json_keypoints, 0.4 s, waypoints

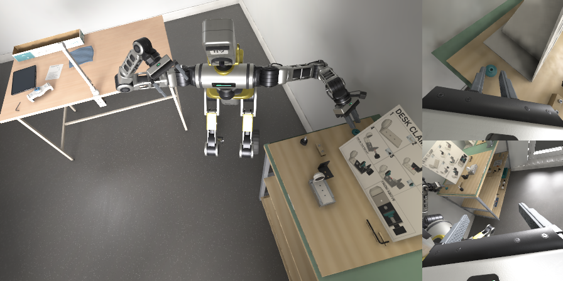R 264 -183 301, 50 63 -59, 69 -70 -16, 110. L 264 613 67, 45 55 -71, 77 -64 0, 30. Base. Camera 988 154 1106, -49 -16 -86, -12 99 -11
{"right": {"points": [204.1, -259.2, 372.1, 218.8, -137.8, 311.5, 309.0, -228.9, 290.2]}, "left": {"points": [210.4, 548.0, 152.4, 283.8, 597.4, 67.5, 245.0, 629.4, 67.4]}, "base": [0.0, 0.0, 0.000]}

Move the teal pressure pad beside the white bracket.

{"right": {"points": [204.1, -259.2, 372.0, 218.8, -137.8, 311.3, 309.0, -228.9, 290.1]}, "left": {"points": [224.9, 566.2, 121.8, 298.5, 616.3, 37.5, 259.7, 648.2, 37.6]}, "base": [-0.3, 0.0, 0.000]}
